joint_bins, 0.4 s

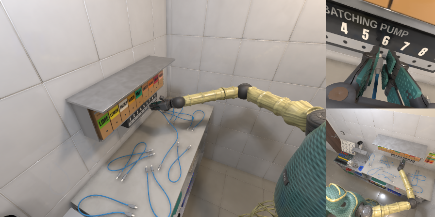R joints 70 56 102 95 -160 -43 -112, 981 -364 247, 92 -1 -40, -1 -100 0, 16. Torso joints 782. Base. Camera 462 489 919, 37 -73 -57, -90 -44 -2

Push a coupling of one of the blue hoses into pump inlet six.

132 123 125 119 133 131 124 0 128 128 128 128
